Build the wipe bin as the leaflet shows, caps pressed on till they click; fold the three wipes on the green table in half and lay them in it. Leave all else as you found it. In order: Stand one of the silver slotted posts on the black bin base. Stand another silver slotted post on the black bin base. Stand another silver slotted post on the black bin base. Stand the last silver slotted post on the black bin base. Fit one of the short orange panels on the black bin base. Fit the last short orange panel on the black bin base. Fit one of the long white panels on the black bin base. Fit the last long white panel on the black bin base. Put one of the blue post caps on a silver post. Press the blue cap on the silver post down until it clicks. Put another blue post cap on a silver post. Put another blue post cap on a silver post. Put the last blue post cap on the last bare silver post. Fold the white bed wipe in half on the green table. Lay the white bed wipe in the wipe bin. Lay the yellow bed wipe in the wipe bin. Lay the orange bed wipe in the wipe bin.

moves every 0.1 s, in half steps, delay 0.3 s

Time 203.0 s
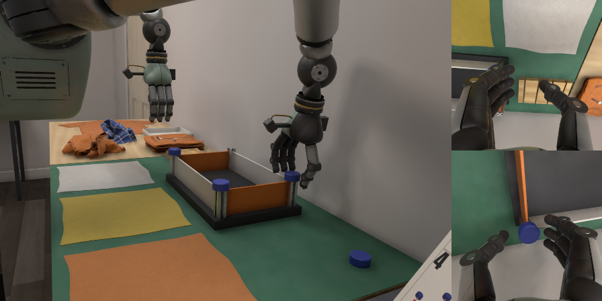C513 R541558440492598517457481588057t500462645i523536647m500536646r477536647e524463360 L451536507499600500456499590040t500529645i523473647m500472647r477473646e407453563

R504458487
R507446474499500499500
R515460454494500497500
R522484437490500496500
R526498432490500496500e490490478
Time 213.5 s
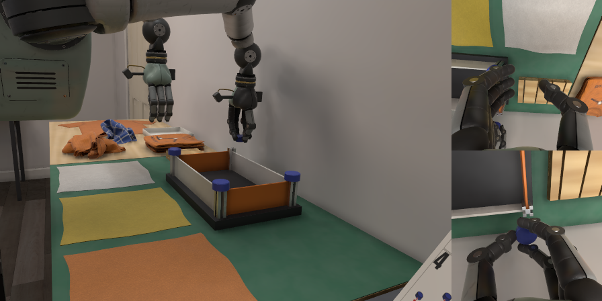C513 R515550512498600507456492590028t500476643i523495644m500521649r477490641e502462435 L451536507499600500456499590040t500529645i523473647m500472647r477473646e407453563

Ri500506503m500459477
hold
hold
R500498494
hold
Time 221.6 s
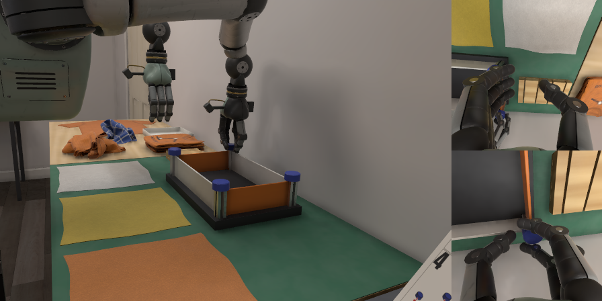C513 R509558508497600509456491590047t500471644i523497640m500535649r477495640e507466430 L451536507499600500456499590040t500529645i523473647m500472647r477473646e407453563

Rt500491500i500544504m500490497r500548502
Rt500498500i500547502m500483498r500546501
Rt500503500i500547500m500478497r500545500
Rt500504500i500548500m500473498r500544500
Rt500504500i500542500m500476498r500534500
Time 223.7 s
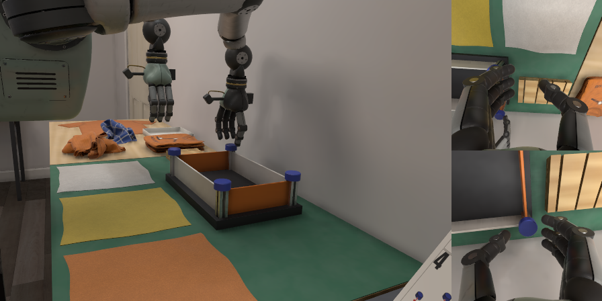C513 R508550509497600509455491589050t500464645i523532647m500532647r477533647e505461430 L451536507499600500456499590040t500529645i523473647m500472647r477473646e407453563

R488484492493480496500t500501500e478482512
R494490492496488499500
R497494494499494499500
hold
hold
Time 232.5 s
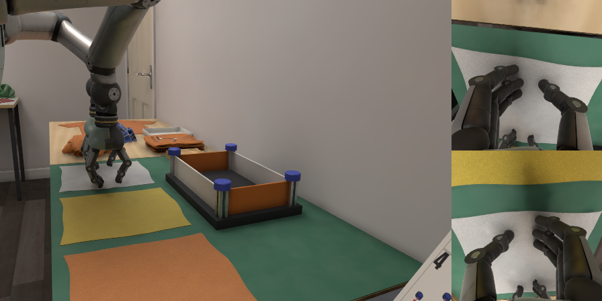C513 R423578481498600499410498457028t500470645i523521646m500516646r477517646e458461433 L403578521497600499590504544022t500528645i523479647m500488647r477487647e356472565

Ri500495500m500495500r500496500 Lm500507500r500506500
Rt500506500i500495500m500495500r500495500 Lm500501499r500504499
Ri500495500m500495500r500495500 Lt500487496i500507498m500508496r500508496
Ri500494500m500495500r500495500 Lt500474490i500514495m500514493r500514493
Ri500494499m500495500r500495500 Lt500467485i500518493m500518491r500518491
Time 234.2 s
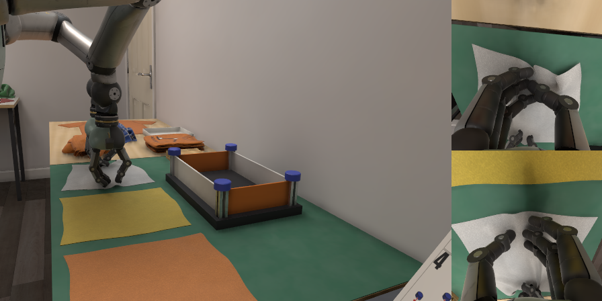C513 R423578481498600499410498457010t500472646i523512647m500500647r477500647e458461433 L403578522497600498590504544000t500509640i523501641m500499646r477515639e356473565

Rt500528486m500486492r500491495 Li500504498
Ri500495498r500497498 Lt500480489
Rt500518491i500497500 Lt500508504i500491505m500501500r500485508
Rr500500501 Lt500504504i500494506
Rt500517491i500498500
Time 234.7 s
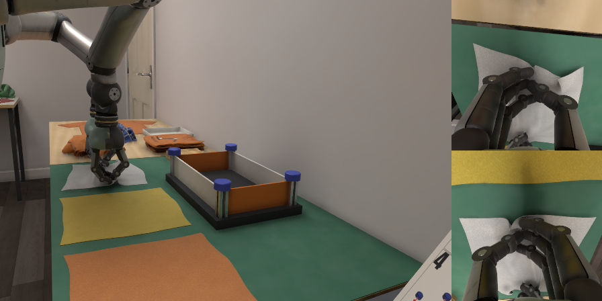C513 R423578481498600499410497457000t500489640i523496639m500498645r477485638e458461433 L403578522497600498590503544000t500509640i523502641m500499646r477515638e356472565

Li500500503
Rt500517491 Lt500498501i500502501
Ri500499500 Lt500497501m500501500
Rt500517491
Lt500496500
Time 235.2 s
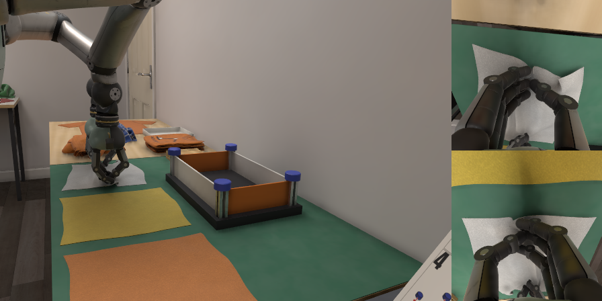C513 R423578481497600499410497457000t500491639i523493639m500500646r477485639e458461433 L403578522497600499590503544000t500513644i523498646m500499646r477501646e356472565

Rr500500499 Lt500498499
Rt500488506i500512507m500499500r500516508 Lt500486494i500508496m500509496r500507497
Rt500492506i500509507 Lt500475486i500514492m500515492r500513493
R496504496t500494505i500506506r500513507 L496502499t500469481i500517491m500519490r500516491
R497498497t500499503 L496498499t500472482m500519490r500511494
R497490497t500502502 L494490497i500506497r500505497
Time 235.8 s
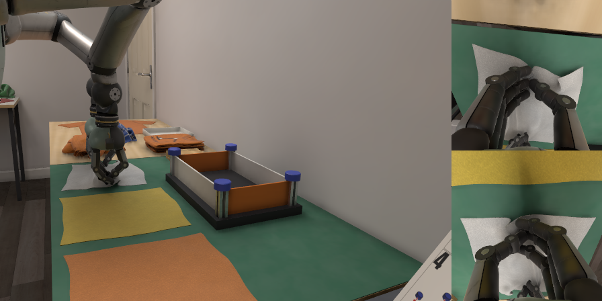C513 R423578481497600498410497457000t500491640i523494641m500501647r477487640e458461433 L403578522497600499590503544000t500511645i523499647m500498647r477501646e356472565

R497482497t500503501 L496482496m500523488r500501499
R500474497t500505500 L498476496t500479486r500499500
R500470497t500506500 L500470497t500482488
R500472497t500506500 L500470497t500482488
R501484499t500506500i500502500m500500499r500503500 Lt500479487
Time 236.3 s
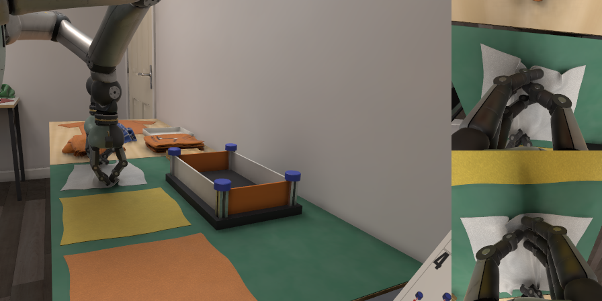C513 R423576481497600498410497457000t500486645i523500647m500502647r477500647e458460432 L403576522496600498590504544000t500500640i523515638m500493649r477516638e355472565

Rt500505498i500501499m500498498r500502499 L500494497
Rt500501499i500503500m500500498r500504500
R500498497t500504497i500501499m500496497r500501499 Lt500508504i500481509m500506497r500481509
Rt500511494i500496498m500492496r500496498 Lt500510504
Ri500496498r500496498 Lt500509503m500506497
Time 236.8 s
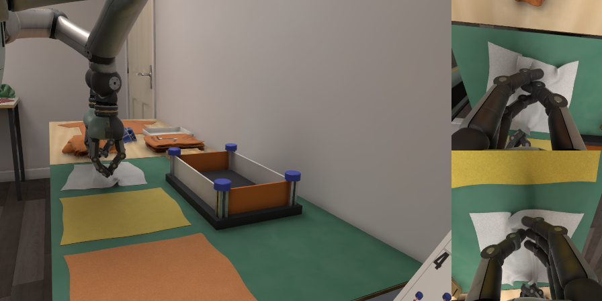C513 R423571481497600498410496457000t500491646i523501647m500505648r477501646e459456431 L403571521496600498590504544000t500499641i523515638m500490650r477515638e354470565

Rt500503499i500501500m500496498r500500501 Lt500506502i500493502r500493502
R499500499t500501500r500503501 Lm500504498
Rt500499500m500496499
Rt500500499 Lt500497498m500503498r500501500
Rt500501499 Lt500481489i500509495m500512494r500509495
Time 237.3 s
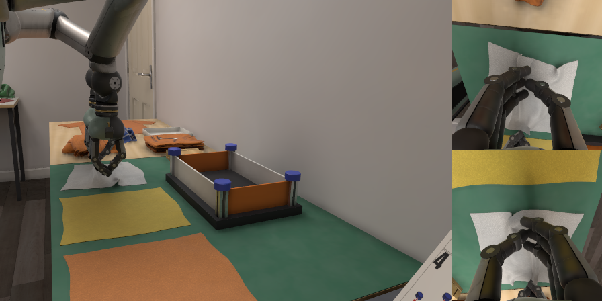C513 R423571481497600498410496457000t500494644i523500645m500507647r477500645e459456431 L403571521496600498590504544000t500507645i523497647m500492649r477497647e354470565

Lt500469480i500516492m500519490r500516492
Lt500474482i500513493m500518491r500513493
Rt500496500i500506501m500503499r500506501 Lt500487490i500500499m500511494r500500499
Rt500483501i500520502m500517500r500520502 Lt500514501i500476506m500493499r500476506
Rt500475501i500525501m500522500r500525501 Lt500537505i500461507m500479499r500461507
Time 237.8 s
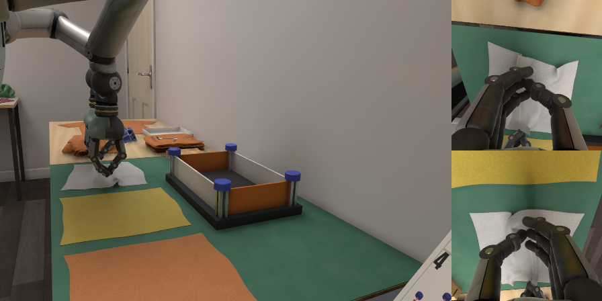C513 R423571481497600498410496457000t500492644i523502646m500506648r477503646e459456431 L403571521496600498590504544000t500502643i523504643m500491648r477504643e354470565

Rt500475501i500527500m500525500r500526500 Li500468505m500481500r500468505
Rt500483500m500518499r500518499 Lt500531503i500478502m500479500r500478502
Rm500510499 Lt500517500i500486500m500488499r500486500
Lt500509500m500493499
Lm500498499
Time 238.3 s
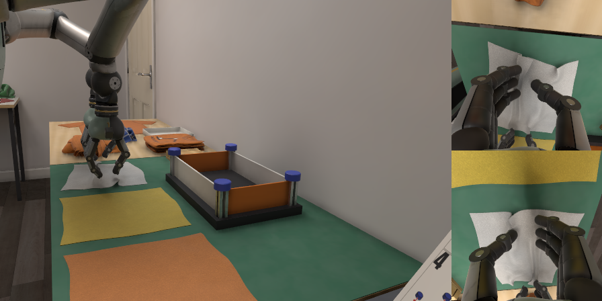C513 R423571481497600498410496457036t500472646i523525647m500525648r477525647e459456431 L403571521496600498590504544030t500522644i523478647m500474648r477478647e354470565

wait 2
Lt500499501m500501500
hold
Lt500499500
hold
Rt500501500i500499500m500499500r500499500 L497500497t500499500i500501500m500501500r500501500
R496508499t500505500i500495500m500495500r500496500 L490508493t500495500i500505500m500505500r500505500
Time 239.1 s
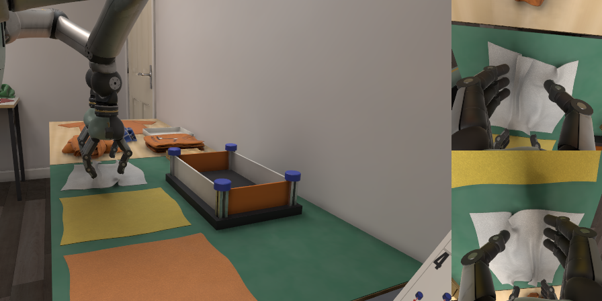C513 R423571481497600498410496457055t500463645i523535647m500535647r477535646e459456431 L403571521496600498590504544056t500537645i523464647m500464647r477464647e354470565

R490520502500500503500r500495500 L481520488499500501500
R492526500t500505500i500495500r500495500 L482526490499500504500t500495500i500505500m500505500r500505500
R497522500499500501500t500507498i500496499m500497499 L491524495t500498500i500501500m500501500r500501500
R500518497t500501500i500499500m500499500r500499500 L499518499500500500500t500493498i500504499m500504499r500504499
R498514496t500501500m500499500r500499500 L499514499t500499500i500501500m500501500r500501500
R497508497t500498500 L500506497t500497500i500502500m500502500r500502500
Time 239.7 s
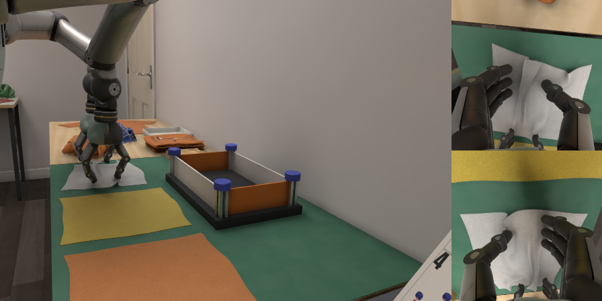C513 R422576481496600498410495457046t500467645i523531647m500531647r477531647e459460432 L400576520495600498590506544046t500533645i523469647m500469647r477469647e354472565

Rt500497501 Lt500489498i500506499m500506499r500506499
R499506499 Lt500499501i500502500m500502500r500501500
hold
Lt500503501
Lt500503501r500499500
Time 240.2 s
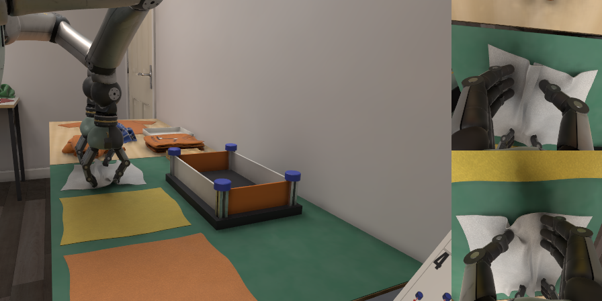C513 R422578481496600497410495457042t500470644i523530647m500530646r477530647e458462433 L400578520495600498590505544037t500527644i523473646m500473646r477473646e355473565

Rt500498501i500499500 Lt500501501i500501500m500501500r500501500
Rt500502501i500496500m500496500r500496500 Lt500497500i500504500m500504500r500504500
Rt500503501i500495500m500495500r500495500 Lt500496500i500505500m500505500r500505500
Rt500504501i500495500r500495500 Lt500496500i500505500m500505500r500505500
Rt500504500i500495500m500495500r500495500 Lt500496500i500505500m500505500r500505500
Rt500505500i500495500m500495500r500495500 Lt500496500r500504500
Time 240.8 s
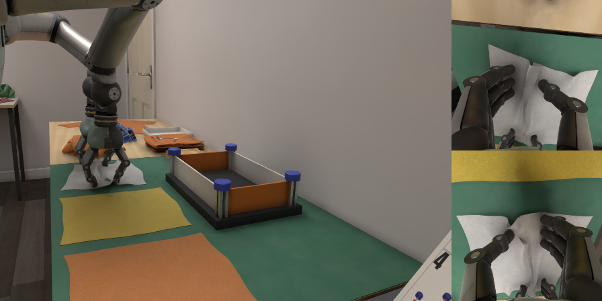C513 R422578481496600498410495457041t500471644i523529647m500529646r477529647e458462433 L400578520495600498590505544036t500528645i523474646m500474646r477473646e355473565

Lt500499500
Ri500499500m500499500r500499500 Lt500497500
Rt500508498i500497499m500498499r500498499 Lt500493498i500503499m500502499r500502499
Rr500497499 Lm500502499
hold
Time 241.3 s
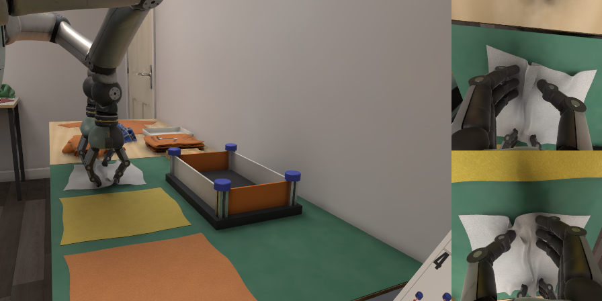C513 R422578482496600498410496457031t500473645i523522647m500522646r477522647e458461433 L400578520496600498590505544028t500526645i523480646m500480646r477480646e355473565

Lt500495499r500501500
Rt500505499i500499500m500499500 L497500497m500501500r500501500
Rt500505499 Li500501500
Ri500499500 Lt500497500m500502500r500502500
Ri500499500m500499500r500499500 Li500501500
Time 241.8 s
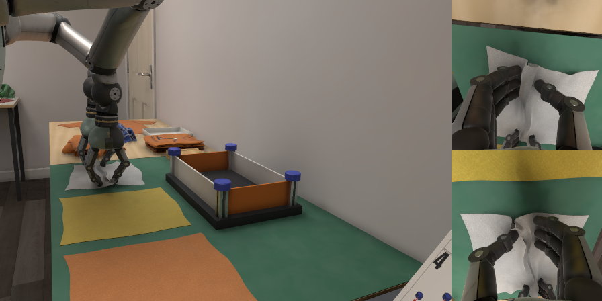C513 R422578482496600498410495457025t500478644i523519646m500520645r477519646e458462433 L400578520495600498590505544021t500521643i523483646m500482646r477482646e355473565

Li500501500
Rt500504499i500499500m500499500r500498500 Lt500497499i500502500m500501500r500501500
Lt500496499m500501500r500501500
Ri500499500m500499500
Rt500503500i500499500 Lm500501500r500501500
Ri500499500m500499500r500499500 Li500501500m500501500r500501500
Ri500499500m500499500
Rt500503500i500499500r500499500 Lt500498500i500502500m500501500r500501500
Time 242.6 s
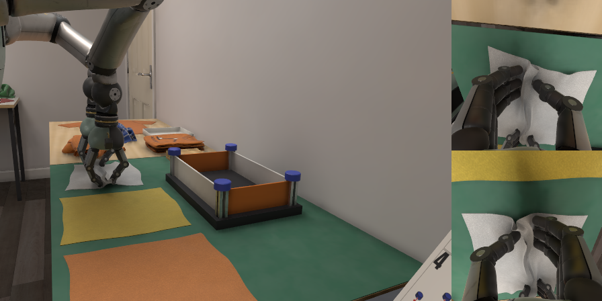C513 R422578482496600497410495457019t500481643i523517646m500518645r477517646e458462433 L400578520495600498590506544016t500518643i523485646m500485645r477484646e355473565

Ri500499500m500499500r500499500 Lm500501500
Ri500499500m500499500r500498500 Lt500498500r500501500
Rt500503499i500499500m500498500 Lt500497500m500501500r500501500
Ri500498500 Li500502500m500501500r500502500
Rt500504499 Lm500502500
Rr500499500 Lt500497499
Rm500499500 Lt500497499i500502499m500502500r500502500
Ri500499500r500498500 Lt500497499
Rm500499500 Li500502500
Rt500502500m500499500 Li500502500m500501500
Rt500502500i500499500m500499500
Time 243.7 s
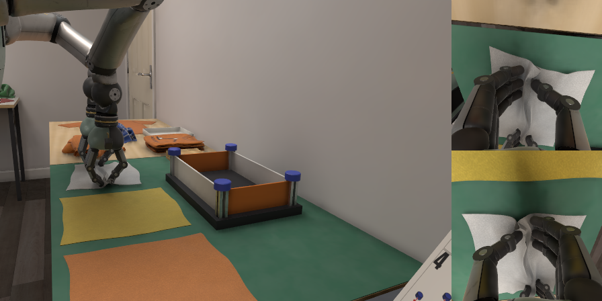C513 R422578481495600497410495457013t500485643i523514646m500515645r477515646e458462433 L400578520495600498590506544010t500515643i523487646m500488645r477487646e355473565

Rm500499500r500499500 Lt500497500m500501500r500501500
Rt500503500i500499500m500499500
Ri500499500r500499500 Li500502500m500502500
Rm500498500r500499500 Lt500497499i500503500r500502500
Rt500503499i500498500r500498500 Lt500497499
Li500503499m500502500
Rt500503499m500498500 Lt500496499i500503499
Ri500499500
Ri500499500r500499500 Lr500501499
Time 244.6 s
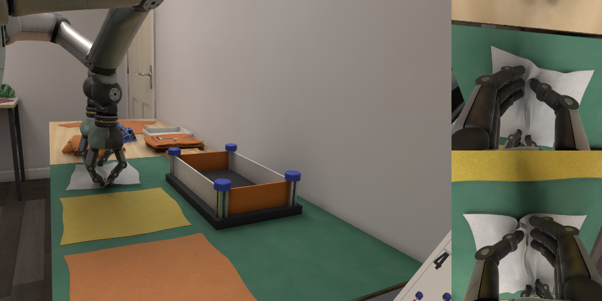C513 R422578481495600497410495457008t500487643i523512646m500513645r477512646e458462433 L400578520495600498590506544007t500514644i523489646m500490646r477489646e355473565

hold
Rt500502500i500499500 Lr500502500
Rm500498500r500499500 Li500503499m500502499r500501500
Ri500499500
Rt500503500i500498500 Lt500497499
Rr500499500 Lm500502500r500501500
Rt500503499m500498499
Rt500503499i500498500r500498500
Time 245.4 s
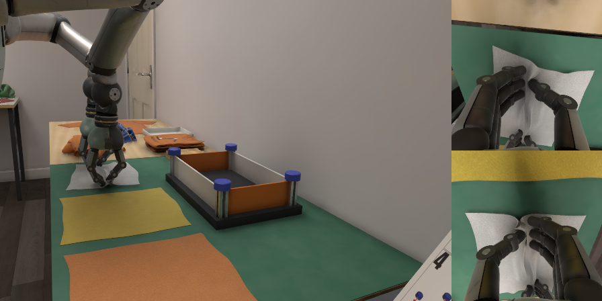C513 R422578481495600497410495457004t500489644i523509646m500511646r477510646e458462433 L400578520495600498590506544003t500511643i523490646m500491646r477491646e355473565

Rt500503499m500497500 Li500503500
Lr500501500
Rt500503499
Ri500499499m500497499r500499499 Lm500502499
Rt500503499 Li500503499
Ri500499500
Ri500499500r500499500
Rt500503499 Lr500501500
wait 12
R500498497 L501498499
R500496497 L501496499
R500494497 L501494499t500498500
R499490499m500497499 L500490497m500502500
R499488499 L500488497
R500486497 L499486499t500498499i500501500r500501499
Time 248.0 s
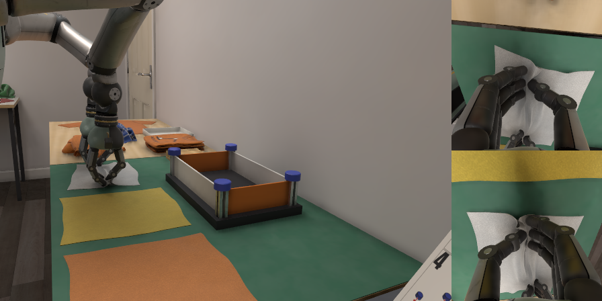C513 R422578481495600497410495457001t500491643i523507646m500510646r477507645e458462433 L400578520495600498590506544001t500510643i523492646m500492646r477492646e355473565

R500486497 L499486499t500497499m500503499
R500488497 L500488497i500501500r500502500
L498492496r500501500
hold
R499498499 Li500501500
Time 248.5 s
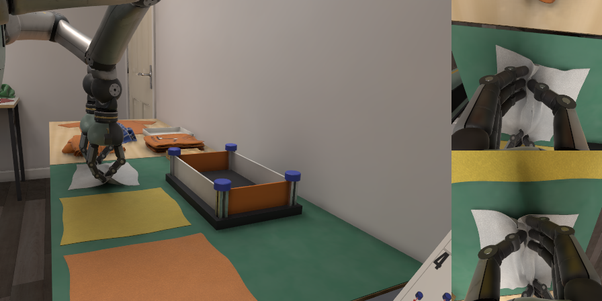C513 R422575481495600497410495457001t500491643i523507646m500510646r477507645e459460432 L400575520495600498590506544000t500510643i523494645m500492646r477493645e354472565

hold
hold
Lm500504499
hold
hold
Lr500501500
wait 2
Lt500497499
hold
R500492497 L500492500
R500484497 L501484499
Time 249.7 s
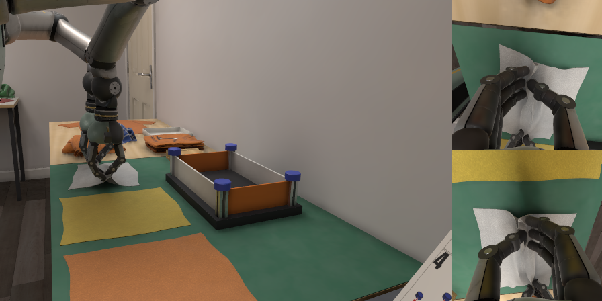C513 R421574481495600497410495457001t500491643i523507646m500510646r477507645e459459432 L400574520495600497590506544000t500509643i523495645m500492647r477495645e354472565

R500474497 L503474500
R500466497 L504466501
R503458500 L506456500
R504452501 L507452501e494474497
R506448500e495462487 L510448504
R506444500 L511444502
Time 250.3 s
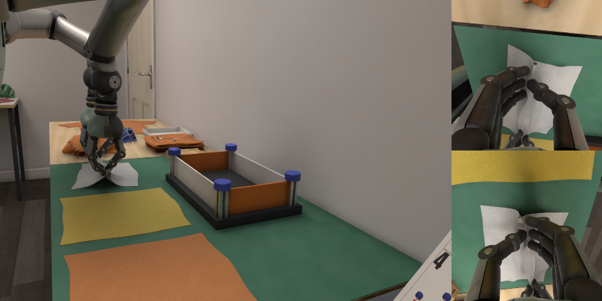C513 R422569481495600497410495457001t500491643i523507646m500510646r477507645e459456431 L401569520495600497590506544000t500509643i523495645m500491647r477495645e353470565

R507444501 L511442502
R509446502 L511444502e498466493
R510448504 L511448502e497460492
R509450502 L510450504e497462492
R506458500 L509458502e500468492
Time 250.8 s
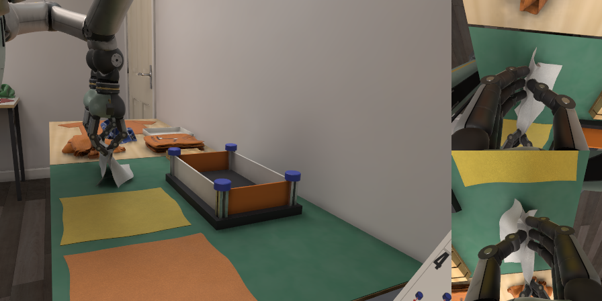C513 R423556482495600498410495457001t500491643i523507646m500510646r477507645e458447426 L403555522495600498590506544000t500509643i523495645m500491647r477495645e351463564

R506466500 L509466502e501474493
R503482500 L503482500e503484494
R501494499 L501492499
hold
R500498497
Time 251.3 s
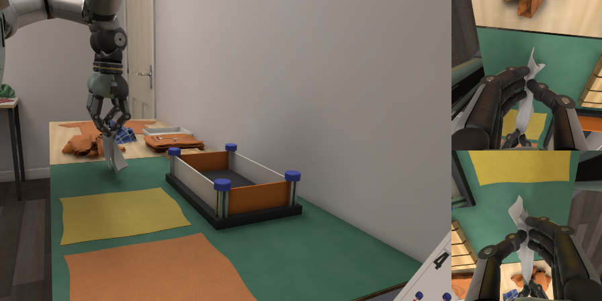C513 R426544483495600498410495457001t500491643i523507646m500510646r477507645e457440423 L406543523495600498590506544000t500509643i523495645m500491647r477495645e350454562

hold
hold
hold
L498500496
hold
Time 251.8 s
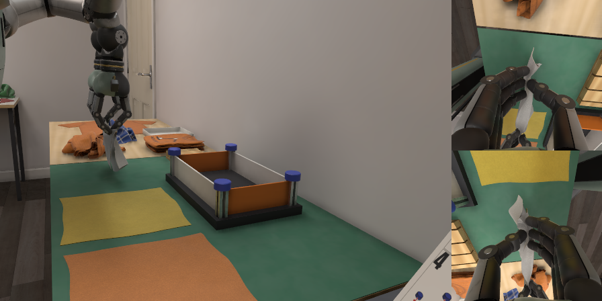C513 R426543484495600497410494457001t500491643i523507646m500510646r477507645e457439422 L407543523495600498590506544000t500509643i523495645m500491647r477495645e350453561

hold
hold
hold
hold
hold
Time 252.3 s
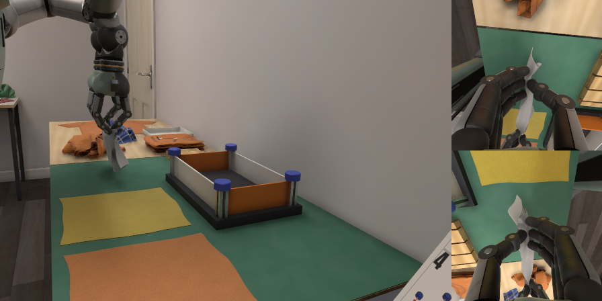C513 R426543484495600497410494457001t500491643i523507646m500510646r477507645e457439422 L407543523495600498590506544000t500509643i523495645m500491647r477495645e350453561

hold
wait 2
R504498501 L506496503
R509498505 L515494508
R519496512 L529492516
R526494519 L541490521
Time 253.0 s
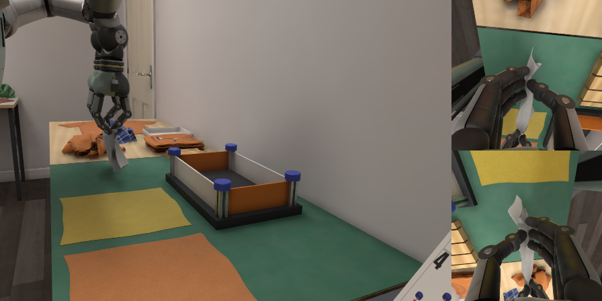C513 R426543484495600497410494457001t500491643i523507646m500510646r477507645e457439422 L407543523495600498590506544000t500509643i523495645m500491647r477495645e350453561

R529494521 L545490525
R529494521 L547490526e529478489
R531494520 L547488526e530468484
R531492520501500499500 L545486525e531476487
R529492521 L545488525e532486488
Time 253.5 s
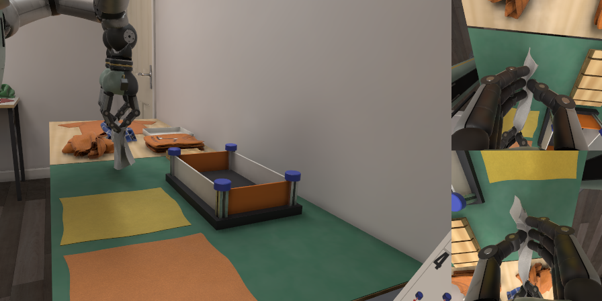C513 R432542488495600497410494457001t500491643i523507646m500510646r477507645e457440424 L415541528494600497590506544000t500509643i523495645m500491647r477495645e355451560

R529494521 L544492526
R529500521 L545496527
R525510517 L541502523
R509528505 L516520509
R491540495 L493538496
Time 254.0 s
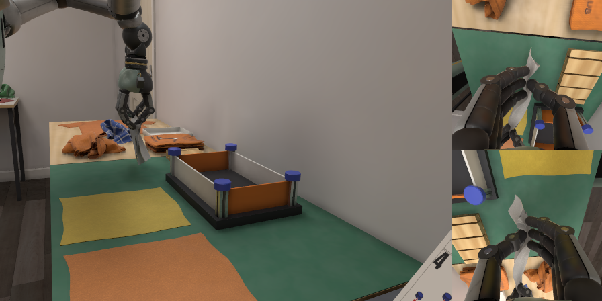C513 R440541494495600498410495457001t500491643i523507646m500510646r477507645e455440426 L428539536494600497590506544000t500509643i523495645m500491647r477495645e364446557

R480542490 L474542487
R477538487 L467540483
R477536484 L465538482
R478536486 L465538482
R478536486 L465538482
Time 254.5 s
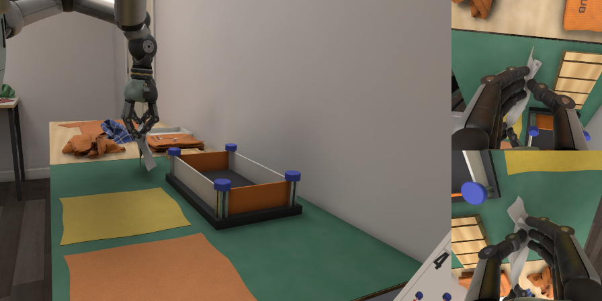C513 R442549496495600498410495457001t500491643i523507646m500510646r477507645e455445429 L431546538494600498590506544000t500509643i523495645m500491647r477495645e367449557

R477534487e499516510 L462538482
R475534486 L461538481
R475532486 L461536481
R472532483 L462534479
R469530483 L462532479
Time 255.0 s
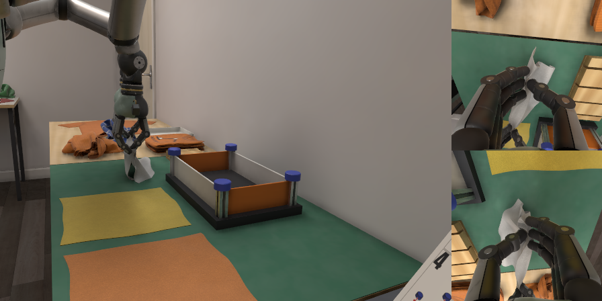C513 R436559493495600497410495457001t500491643i523507646m500510646r477507645e457451430 L421557534495600498590506544000t500509643i523495645m500491647r477495645e362455561

R465528479 L458530478
R462526479 L456528480e478532510
R458524478 L455528478e475540510
R459524479 L455526478e474540508
R459524477 L456526477
